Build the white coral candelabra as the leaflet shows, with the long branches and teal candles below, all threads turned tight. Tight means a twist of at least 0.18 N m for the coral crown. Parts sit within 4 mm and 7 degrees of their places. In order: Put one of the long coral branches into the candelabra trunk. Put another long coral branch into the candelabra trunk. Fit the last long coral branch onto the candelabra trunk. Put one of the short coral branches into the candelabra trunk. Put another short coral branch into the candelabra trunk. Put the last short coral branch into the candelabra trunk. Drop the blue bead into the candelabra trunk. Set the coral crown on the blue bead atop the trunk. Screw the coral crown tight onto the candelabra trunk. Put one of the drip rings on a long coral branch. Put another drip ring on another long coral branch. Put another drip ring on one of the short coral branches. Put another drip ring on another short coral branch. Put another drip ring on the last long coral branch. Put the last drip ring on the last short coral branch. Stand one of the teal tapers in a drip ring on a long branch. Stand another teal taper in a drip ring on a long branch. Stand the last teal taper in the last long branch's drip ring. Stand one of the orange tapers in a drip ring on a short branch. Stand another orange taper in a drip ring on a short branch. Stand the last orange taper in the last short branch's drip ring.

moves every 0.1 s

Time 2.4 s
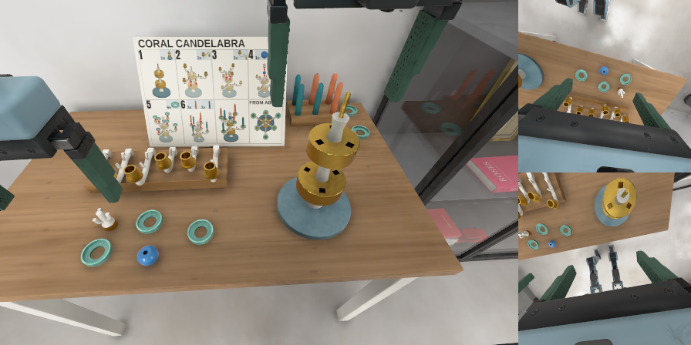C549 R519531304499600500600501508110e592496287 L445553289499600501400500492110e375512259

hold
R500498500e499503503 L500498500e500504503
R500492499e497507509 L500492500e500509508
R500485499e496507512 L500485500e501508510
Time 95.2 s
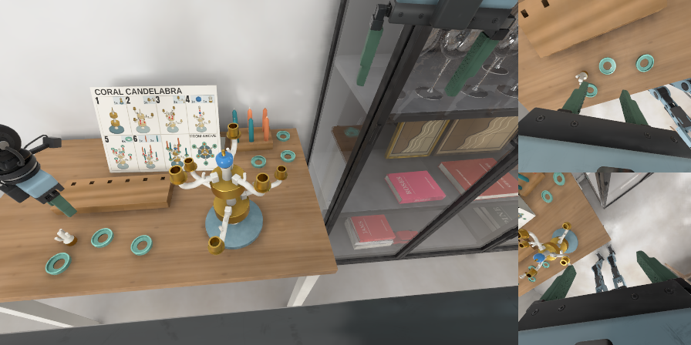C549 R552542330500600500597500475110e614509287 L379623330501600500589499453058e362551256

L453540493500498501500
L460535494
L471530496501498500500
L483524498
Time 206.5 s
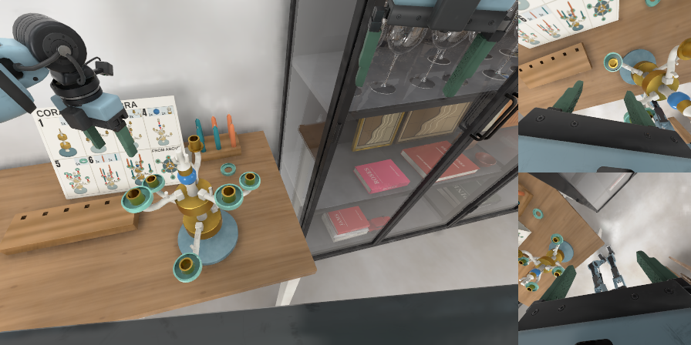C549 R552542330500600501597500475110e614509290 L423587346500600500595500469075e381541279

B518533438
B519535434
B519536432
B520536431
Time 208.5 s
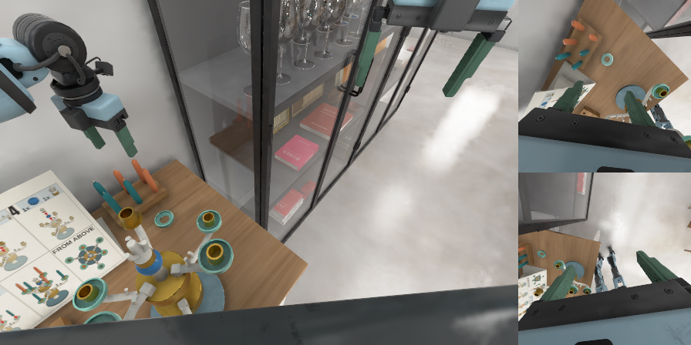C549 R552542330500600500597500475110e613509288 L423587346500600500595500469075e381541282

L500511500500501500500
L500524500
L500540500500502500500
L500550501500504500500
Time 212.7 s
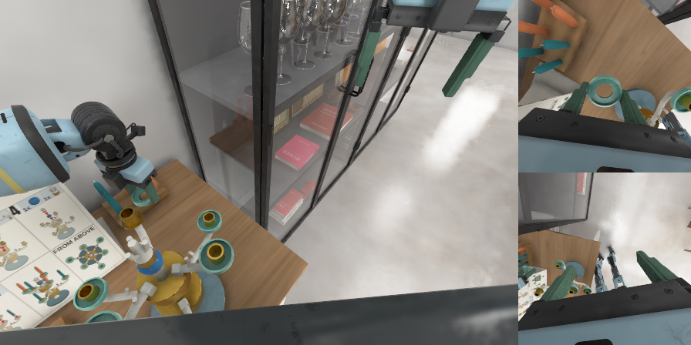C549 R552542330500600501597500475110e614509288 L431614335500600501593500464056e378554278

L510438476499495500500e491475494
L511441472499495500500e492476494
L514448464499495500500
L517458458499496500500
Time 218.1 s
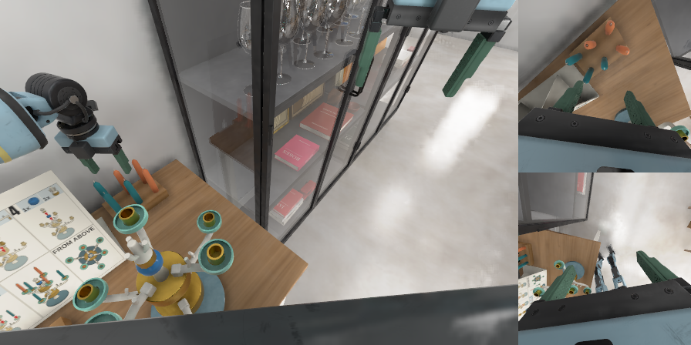C549 R552542330500600501597500475110e614509288 L405613354501600499600499499074e380553281

L490524514
L496519507
L499512502
hold
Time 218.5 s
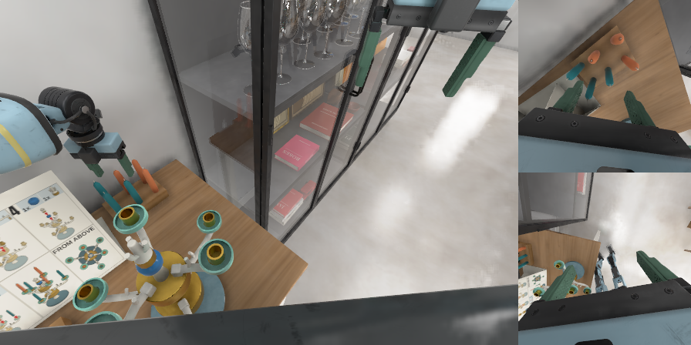C549 R552542330500600501597500475110e614509288 L402622358500600500600500501074e384557284

L500501500500500500500
hold
hold
hold
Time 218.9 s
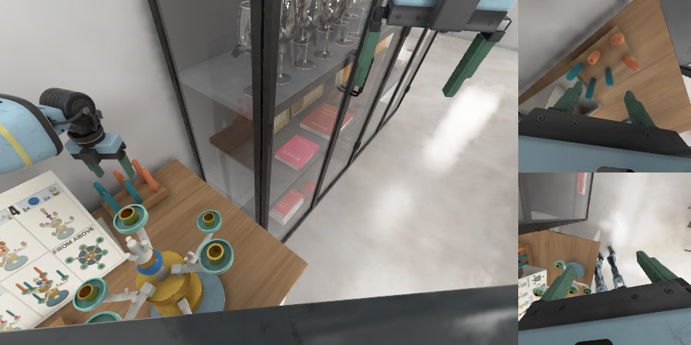C549 R552542330500600500597500475110e613509288 L402622358500600500600500501074e384557284

L505508500500500500462
L509518500
L508531500500500501500
L504538501
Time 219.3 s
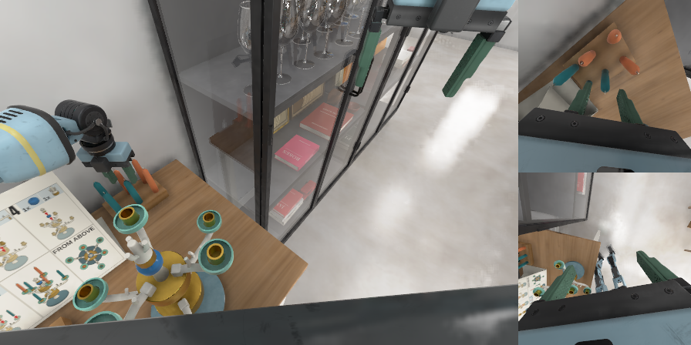C549 R552542330500600500597500475110e613509288 L405631359500600500600500501039e386560285

L501540500
L500534500
L500524500
L500516500
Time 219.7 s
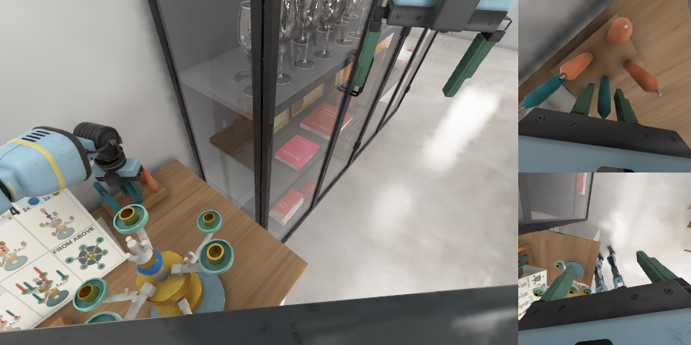C549 R552542330500600501597500475110e614509288 L405644359500600500600500501036e391567286

L500508500
hold
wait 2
L500499500500500500476
hold
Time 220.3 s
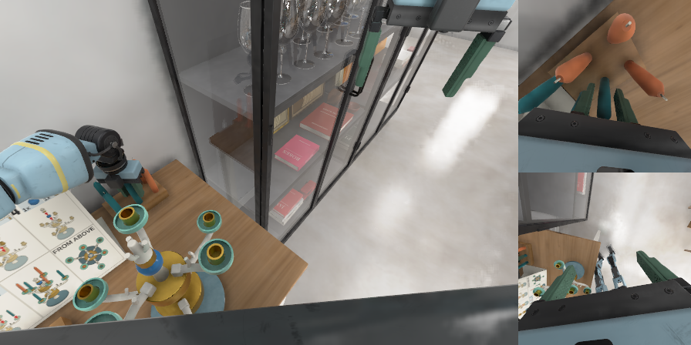C549 R552542330500600500597500475110e614509288 L405646359500600500600500501029e391568286

L500500500
hold
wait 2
L500496500
L500487500
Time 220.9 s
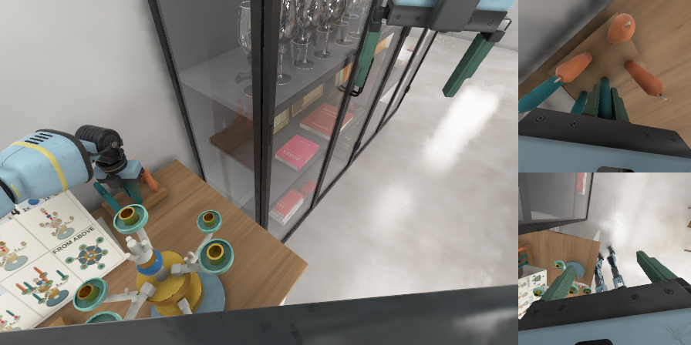C549 R552542330500600500597500475110e614509288 L405645358500600500600500501017e391568286

L500478501
L501472500
L508467496
L519461490e486479495
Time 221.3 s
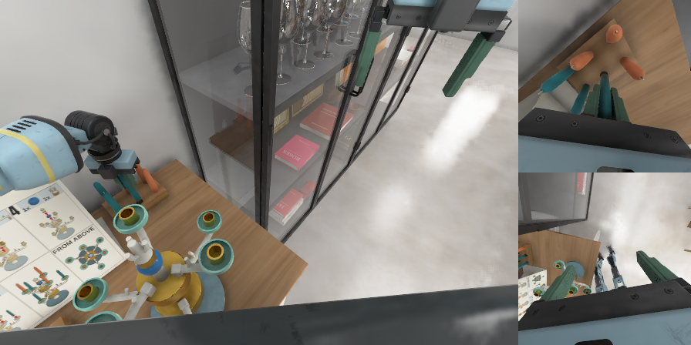C549 R552542330500600500597500475110e614509288 L407634358500600500600500501017e387562284

L533461482
L543466476
L549471473499500499500
L551472473
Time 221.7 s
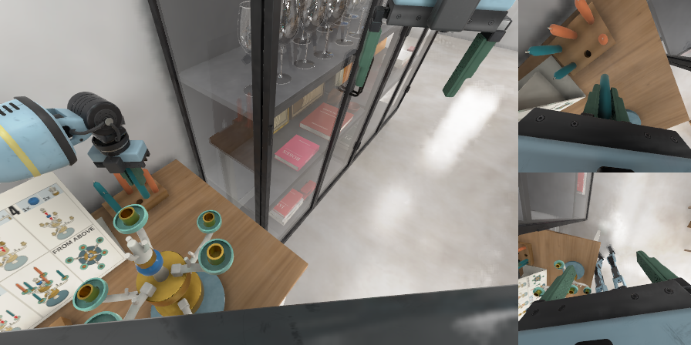C549 R552542330500600500597500475110e614509288 L423619348500600500600500501017e383556283

L551472473
L552472472
L552472472
L551472473
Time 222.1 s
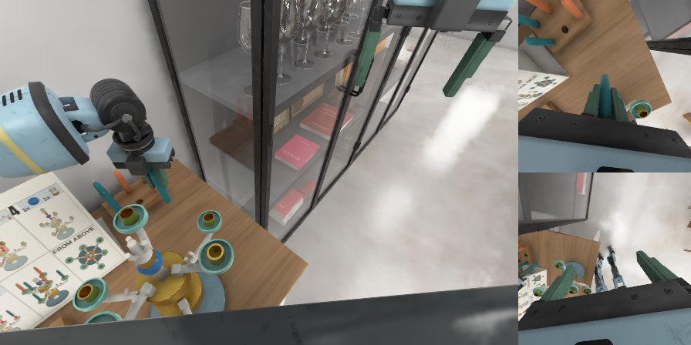C549 R552542330500600500597500475110e614509288 L445607336500600500600500501017e386552286

L550472474e519487516
L550472473e522486517
L544478476e522490515
L536488480e520495513
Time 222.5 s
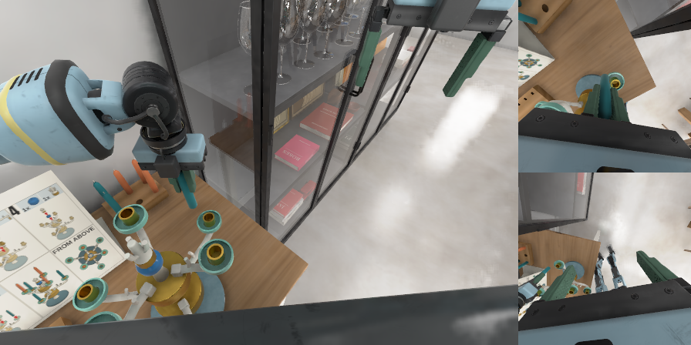C549 R552542330500600500597500475110e613509288 L465595325500600500600500501017e395547292

L525499487
L512509493
L503510498
L500507500500500499500
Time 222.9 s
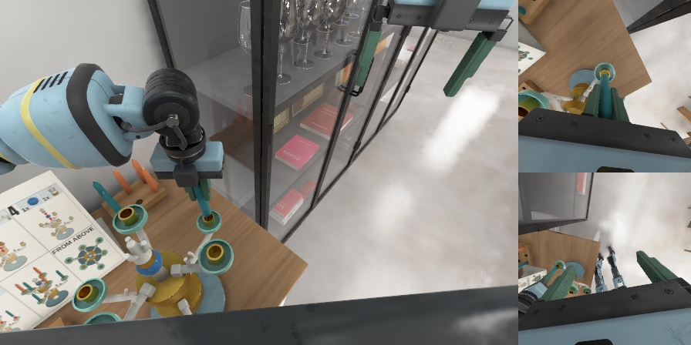C549 R552542330500600500597500475110e613509288 L472597321500600500600500501017e399548295

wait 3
L500500500
hold
hold
L500501500
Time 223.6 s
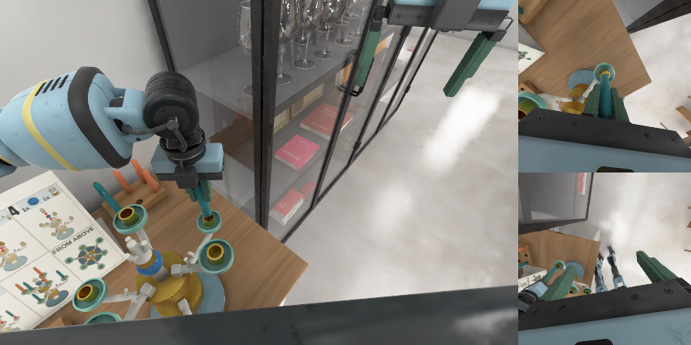C549 R552542330500600500597500475110e614509288 L472598321500600500600500501017e398548294

L501503501499500501500
L501505502498500502500
L501505502497500501500
L500504501
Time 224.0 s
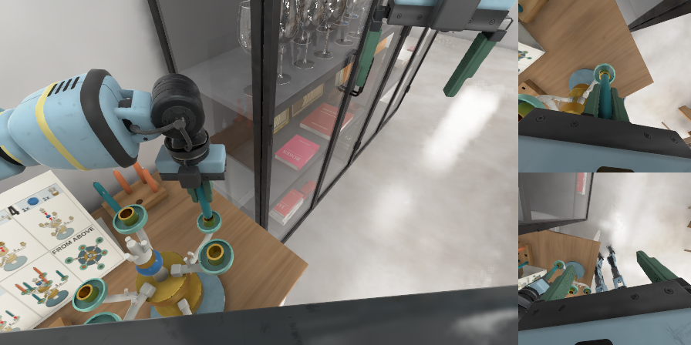C549 R552542330500600500597500475110e613509288 L472600321499600497600501501017e400549295

L500503500
L500503499
L500504500
L500504500
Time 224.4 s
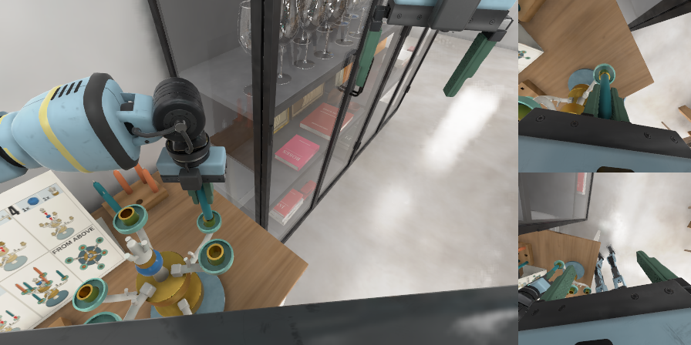C549 R552542330500600500597500475110e614509288 L472601321499600497600501501017e400550295

L499504500
L499504500
L500505500
L500506499
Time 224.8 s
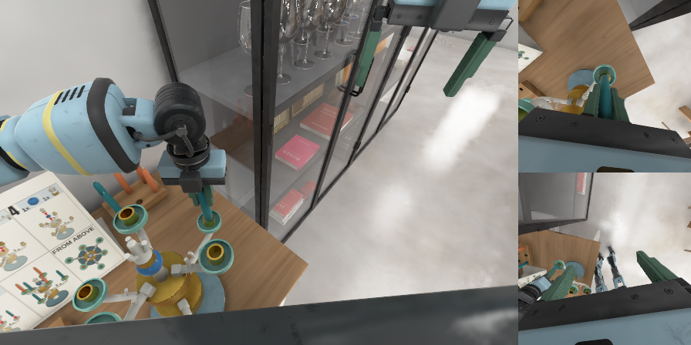C549 R552542330500600500597500475110e614509288 L472603321499600497600501501017e400551295

L500506499
L499506499
L500505500
L500505500
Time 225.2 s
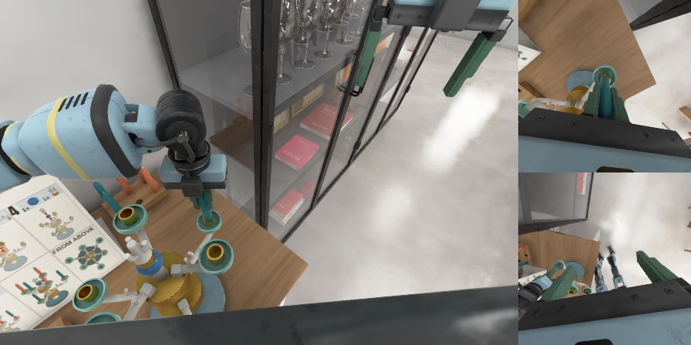C549 R552542330500600500597500475110e614509288 L472605321499600497600501501017e400552295

L500505500
hold
hold
hold
L500500500500500500519
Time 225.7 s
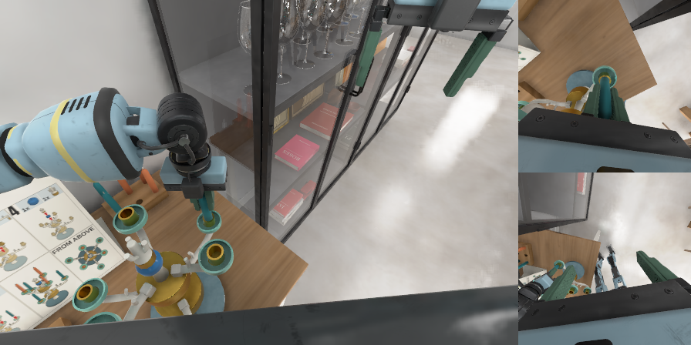C549 R552542330500600500597500475110e614509288 L472607321499600497600501501017e400553295

hold
hold
hold
L500497499
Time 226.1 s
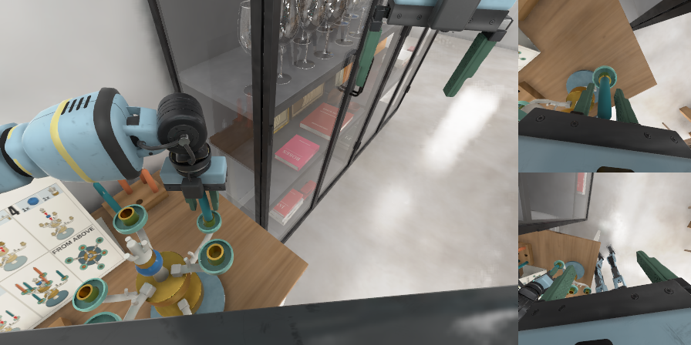C549 R552542330500600500597500475110e614509288 L472607321499600497600501501036e400553295

L500489499
L500480500
L500472501
L499464501
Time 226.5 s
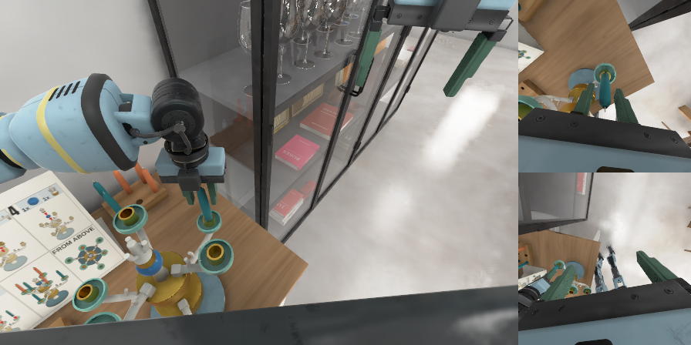C549 R552542330500600500597500475110e614509288 L472599321499600497600501501036e400549295

L497453502
L487453505500501500500
L467475511500503500500
L449500516500505500500
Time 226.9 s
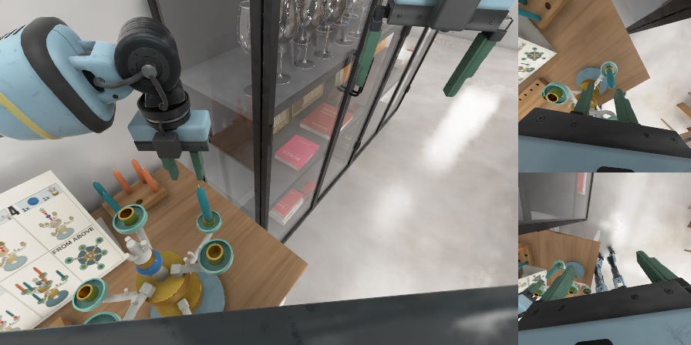C549 R552542330500600501597500475110e613509288 L465582323499600497600501499036e395541293

L441514519501505500500
L442519519501505500500e468506476
L444523518501506500500
L445525517501506500500
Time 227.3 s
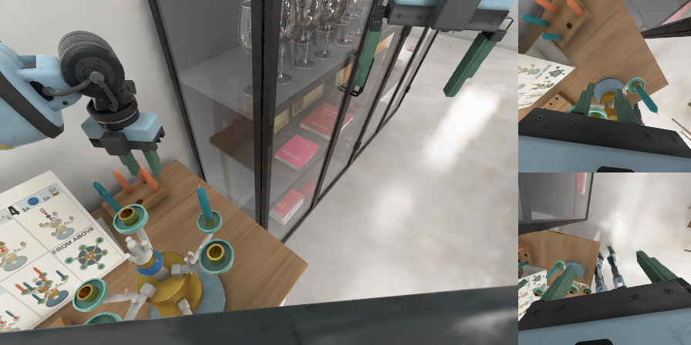C549 R552542330500600500597500475110e614509288 L441590332499600498600500490036e382544283

L445527517501505500500
L446528518501505500500
L447531517500505500500
L449532516501505500500
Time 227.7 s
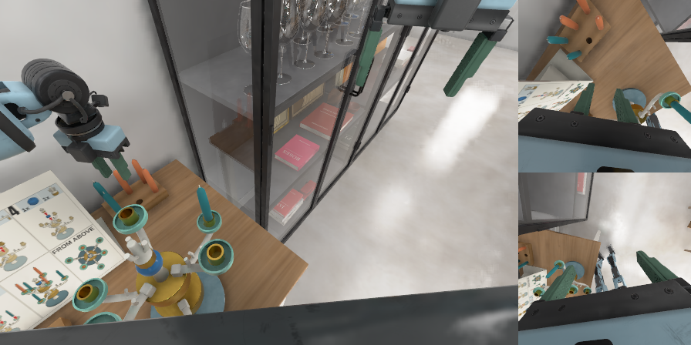C549 R552542330500600501597500475110e614509288 L420600339500600499599500484036e375549275

L450532516501505500500
L454530515501505501500
L464528511501504501500
L476524508501503500500
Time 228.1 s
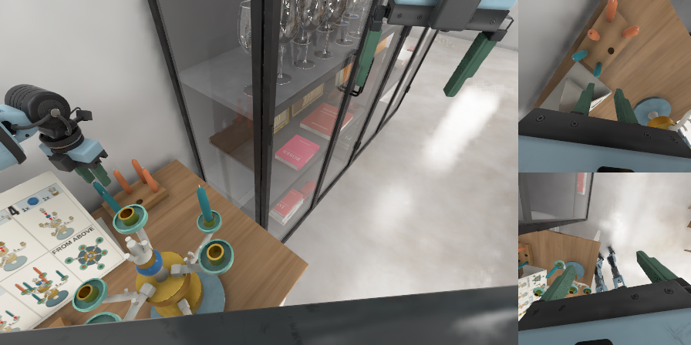C549 R552542330500600501597500475110e614509288 L399615346500600500597500476036e373554273

L488519504
L496514502
hold
L501502500
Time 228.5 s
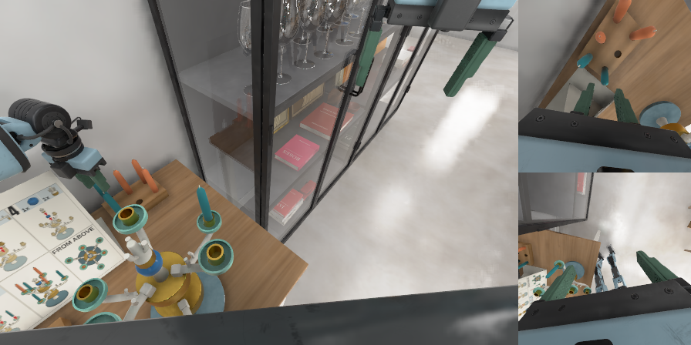C549 R552542330500600500597500475110e614509288 L395621347500600500597500475036e374556273

hold
hold
hold
L500509500
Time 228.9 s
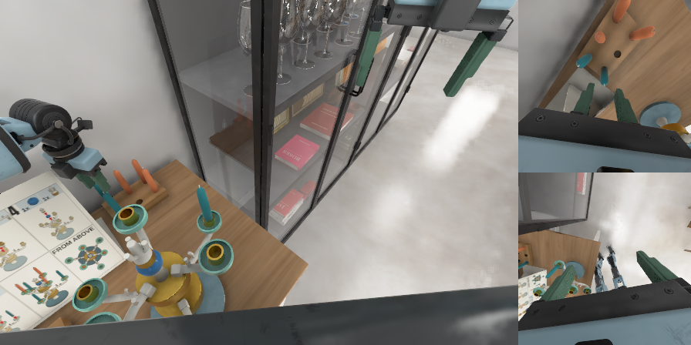C549 R552542330500600500597500475110e614509288 L395621347500600500597500475036e374556273

L500520500
L500532499e505510503
L500538500
L500538500
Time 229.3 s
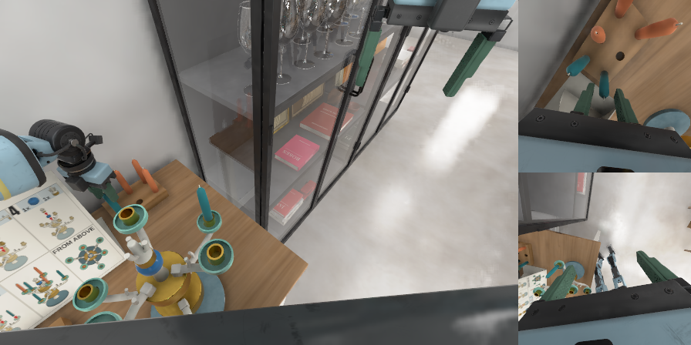C549 R552542330500600501597500475110e614509288 L395636347500600500597500475036e376561274

L500533499
L499523499
L500516499
L500508500
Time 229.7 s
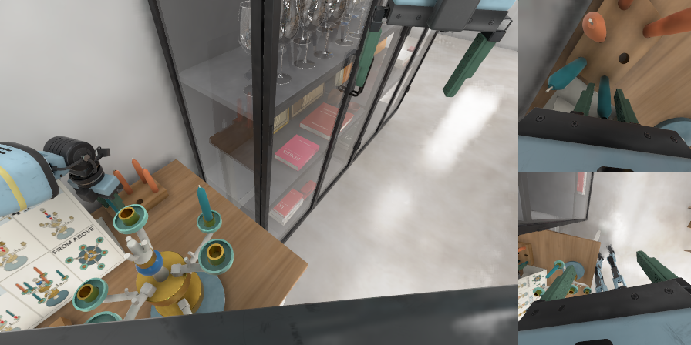C549 R552542330500600501597500475110e614509288 L396645347500600500597500475036e378566275

hold
hold
hold
L500499500500500501476
hold
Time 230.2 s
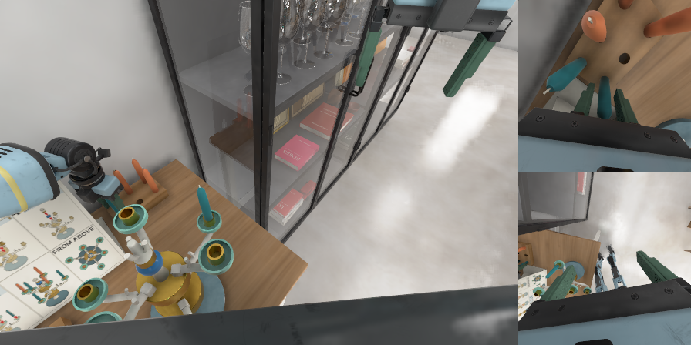C549 R552542330500600500597500475110e614509288 L395645347500600500597500475029e378566275

hold
hold
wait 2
L500496500
L500488500
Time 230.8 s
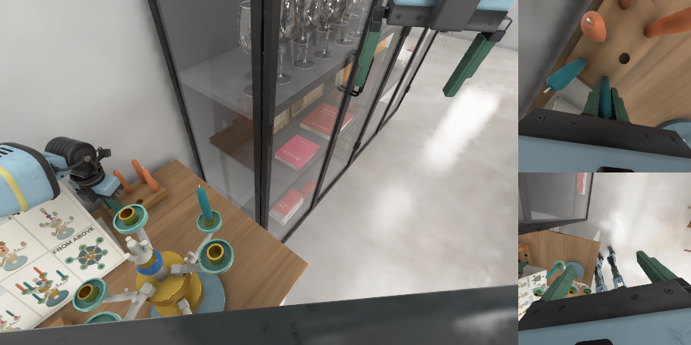C549 R552542330500600500597500475110e614509288 L395645347499600500597501475018e378566275

L500480501
L501476500
L507471499
L517465496
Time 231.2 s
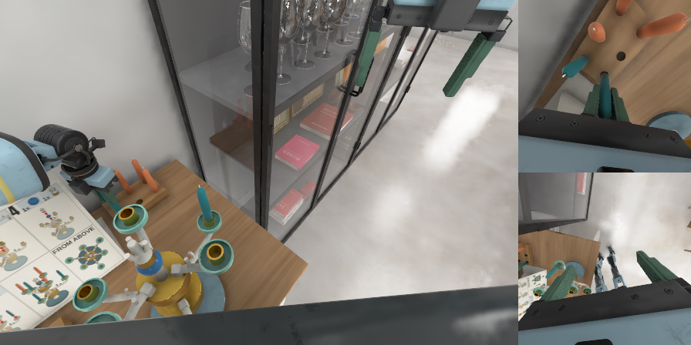C549 R552542330500600500597500475110e614509288 L396635347499600500597501475018e376562274

L530466494
L541474490
L543483490
L536487492
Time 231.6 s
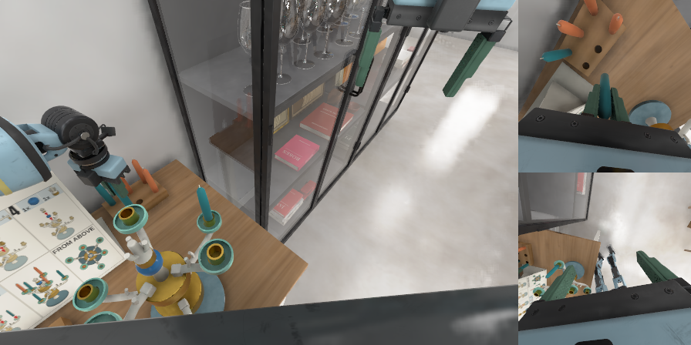C549 R552542330500600500597500475110e613509288 L412623343499600500597501475018e376558275

L527491494e504495506
L519494495
L511497497
L505498499
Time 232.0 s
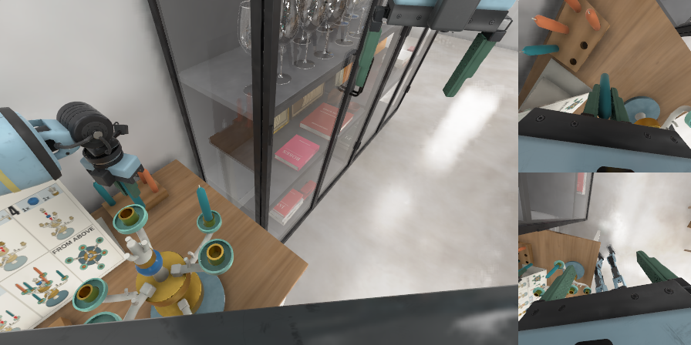C549 R552542330500600500597500475110e613509288 L420620340499600500597501475018e377556277

hold
hold
hold
B498499504
B493499514
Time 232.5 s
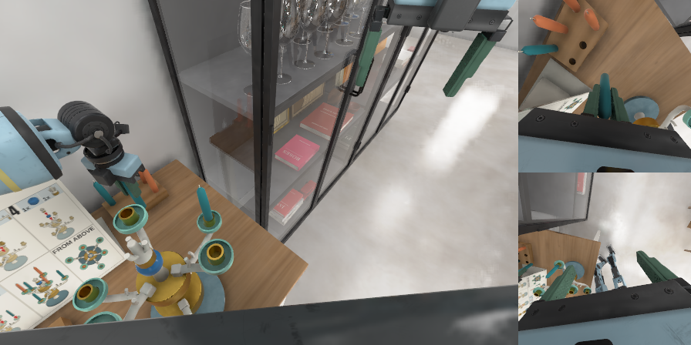C549 R552542330500600500597500475110e614509288 L421620340499600500597501475018e377556277

B485498528
B477498543
B470497556
B466495565
